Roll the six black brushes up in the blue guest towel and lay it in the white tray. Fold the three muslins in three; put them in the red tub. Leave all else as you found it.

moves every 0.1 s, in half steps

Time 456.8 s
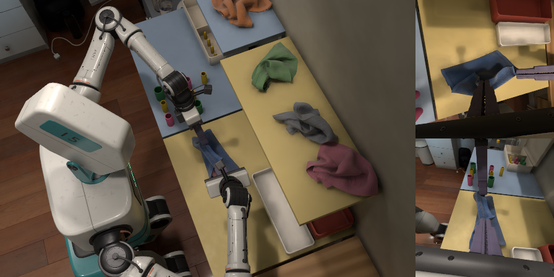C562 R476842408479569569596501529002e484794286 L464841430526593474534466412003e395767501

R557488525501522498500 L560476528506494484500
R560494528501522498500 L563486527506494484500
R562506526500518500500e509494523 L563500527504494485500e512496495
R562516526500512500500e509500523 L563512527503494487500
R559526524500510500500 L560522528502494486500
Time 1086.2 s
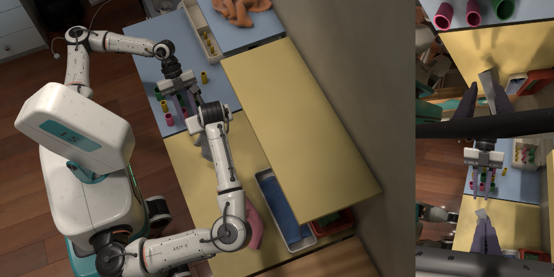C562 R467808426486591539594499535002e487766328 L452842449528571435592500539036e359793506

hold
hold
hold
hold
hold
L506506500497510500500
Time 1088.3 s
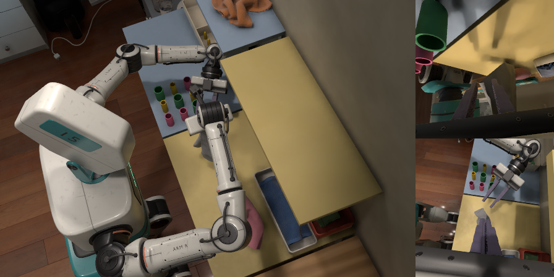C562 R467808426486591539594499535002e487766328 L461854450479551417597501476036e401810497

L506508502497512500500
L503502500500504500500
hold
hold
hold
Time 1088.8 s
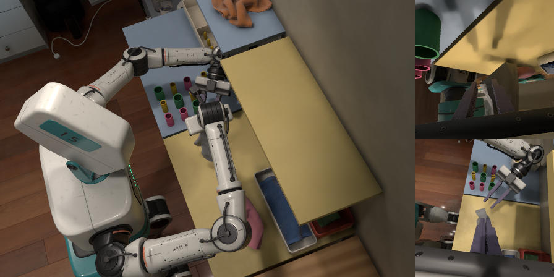C562 R467808426486591539594499535002e487766328 L461855451474550417596500470036e405811495

L496502492500500500500
L493506481500502500500
L489508470500504500500
L487508466500504500500
L487510466500504500500
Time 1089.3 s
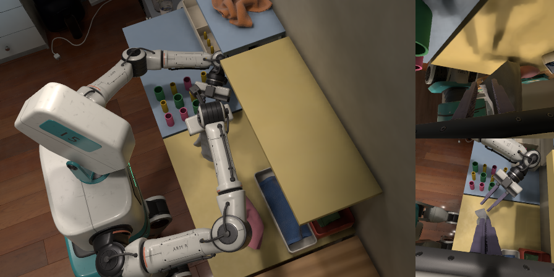C562 R467808426486591539594499535002e487766328 L460856446473550418595500469036e403812495

L487510466500504500500
L489508470
L491506477499502502500
L495504488
hold
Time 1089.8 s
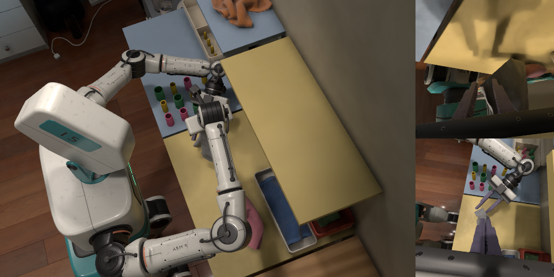C562 R467808426486591539594499535002e487766328 L457858438470550419594501466036e402814495

hold
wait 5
L500500500501500498464
hold
hold
hold
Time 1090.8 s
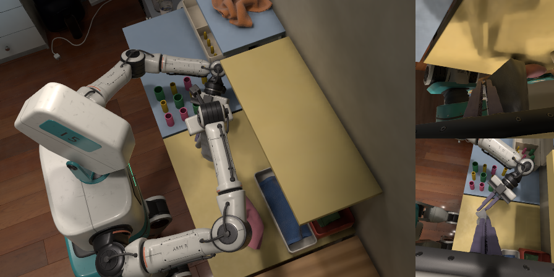C562 R467808426486591539594499535002e487766328 L457858438471550419594500466002e402814495

hold
hold
hold
hold
hold
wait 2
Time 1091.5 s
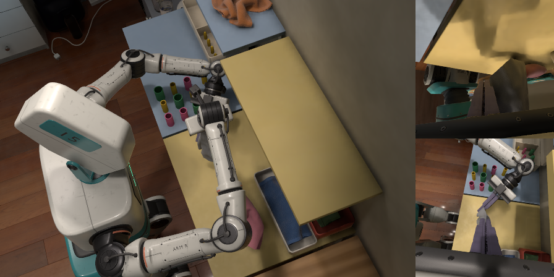C562 R467808426486591539594499535002e487766328 L457858438471550419594500466002e402814495

L501498498500500497500
R500500497499502502500 L503498500502500494500
R498500493499504502500 L506496500505500488500
R498500490499506502500 L511492499506500484500
R495500488497508503500 L515488497507500477500
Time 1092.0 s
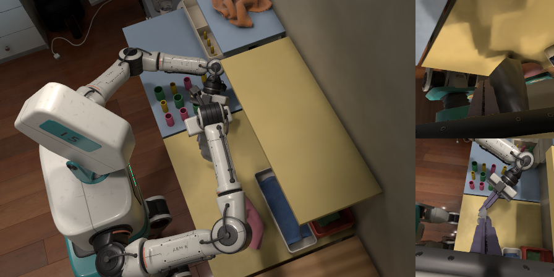C562 R467808425486591538595501532002e487766327 L458857438475555420594494466002e400813496

R495500485497512503500 L518488497509498471500
R496500486497510503500 L515488497509498474500
R495500488497508503500 L513488498508498478500e480480514
R496500489497508503500 L513490498507498480500e481482513
R496500489497508503500 L511490499506496481500e478490510
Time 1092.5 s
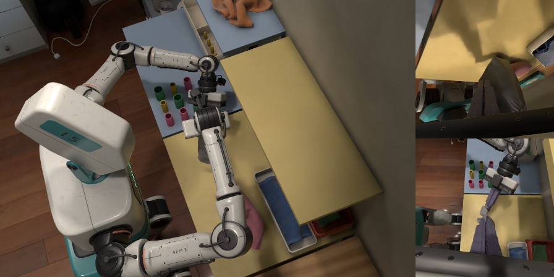C562 R465808421488592538597504522002e487765324 L462854437491566426590474466002e395808500

R493500489497510503500 L513490498505496478500
R495500488497510503500 L514488496507496477500
R496500489497510503500 L514488496507496477500
R495500488497510503500 L514488496507496477500
R495500488497512503500 L515486497507494477500
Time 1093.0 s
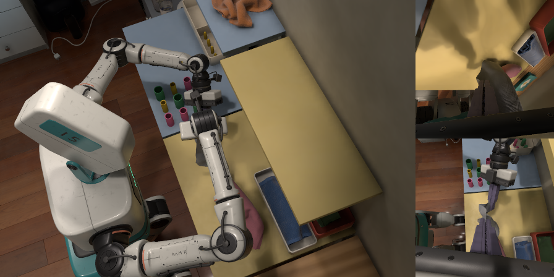C562 R464808417489592537599507512002e487764322 L466851436509571430584457467002e388807503

R493498486497512503500 L517486496507494477500
R493500486496512505500 L515486495507494477500
R493500486496512505500 L515484495505494475500
R493500486496512505500e496488489 L516484493505492475500
R493500486496514505500 L518486494507492477500
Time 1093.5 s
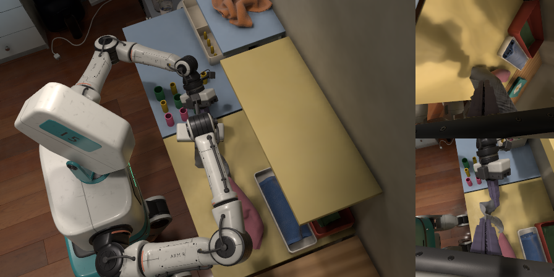C562 R462808414489593535599511502002e486762319 L470847435527571435576443469002e381805504

R493500486496514505500 L518484494505492475500
R490500487496514505500 L516484493505492475500
R490500487498514506500 L515482492504490477500
R490500487498514506500 L516482493503490479500
R490500487498514506500 L516482493503490479500
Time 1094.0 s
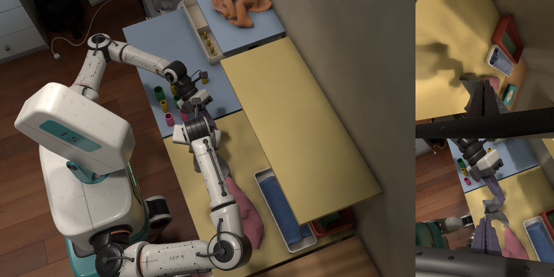C562 R460808410490593534598515488002e486760316 L475842433548566442564429472002e375803505

R489500488496514505500 L516482493503492479500
R489500488496514505500 L516482490503492479500
R489500488498512506500 L516482490503494481500
R491502489498514506500 L516480490503494481500
R490502487496516507500 L518480489501494480500
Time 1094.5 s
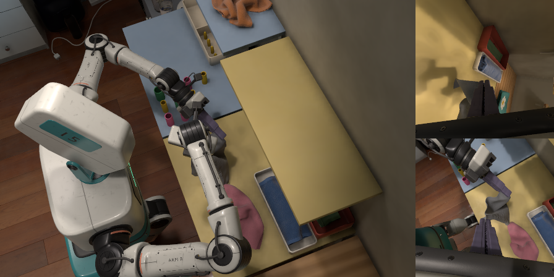C562 R457808407489594533594520473002e485759314 L480837430565556448550418474002e373803505

R483504483495520509500 L523474485498496475500
R480508480495524512500 L528466479497498469500
R478510479495524512500 L529462478496502471500
R478512479494524513500 L528462476494504474500
R478512479496524515500 L527464478492508475500
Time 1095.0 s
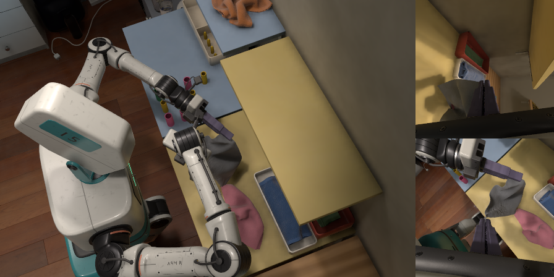C562 R451810401486594531583528452002e485758311 L487827424576536445527407477002e374807505

R479514482497522513500e496498480 L524468478491510479500e517502499
R482512484498520512500 L522470480491510482500
R482510487498518512500 L520472480492510485500
R483510489497516510500 L517476483492512491500
R485510490498514509500 L516478485494510492500
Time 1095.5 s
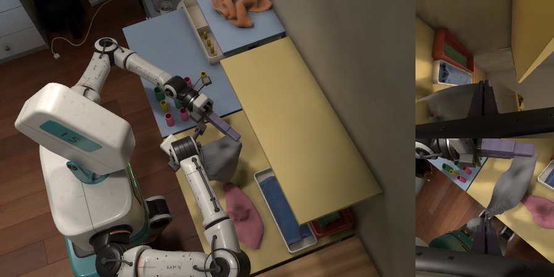C562 R447813397482593532571535438002e484759306 L493820419573521435513402482002e380807504

R488508492499510507500 L513482488495508493500
R491506495500508506500 L509484489494506495500
R493504496499506504500 L505490494495506496500
L503494497
R498502499499502502500
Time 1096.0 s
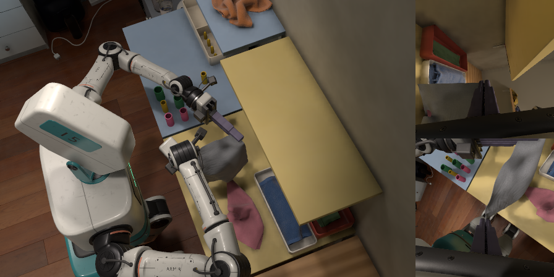C562 R445815396480593532566537434002e484759305 L494817417571516431508401485002e382811503

hold
R500500500
hold
hold
hold
